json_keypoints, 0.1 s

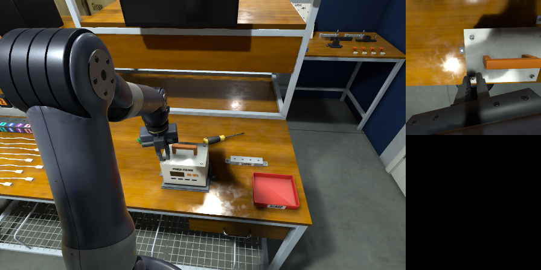R 462 19 155, -2 -1 -100, 27 -96 0, 15. Base. Camera -9 -187 710, 72 11 -68, 13 -99 -3
{"arm": {"points": [463.9, 20.2, 274.8, 456.8, 36.2, 154.8, 466.3, 2.7, 154.8]}, "base": [0.0, 0.0, 0.000]}

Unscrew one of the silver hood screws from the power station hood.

{"arm": {"points": [463.9, 20.0, 274.2, 458.8, 28.8, 154.3, 464.3, 9.6, 154.3]}, "base": [-0.1, 0.0, 0.000]}
